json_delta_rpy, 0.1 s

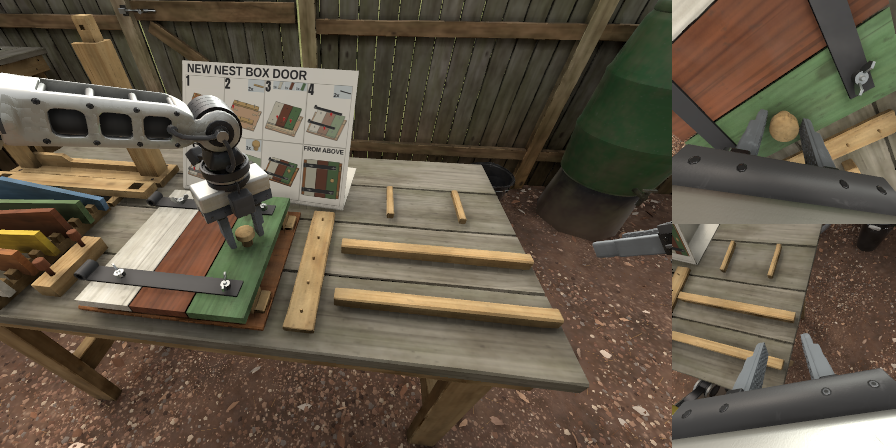R 459 -295 161, 53 31 -79, 50 -86 -1, 44. L 458 259 67, 1 1 -100, 76 -65 0, 43. Base. Head 12 42. Camera 122 18 435, 73 16 -67, 21 -98 0

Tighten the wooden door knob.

{"left": {"rotation": {"roll": 0.1, "pitch": 0.0, "yaw": 6.5}}}
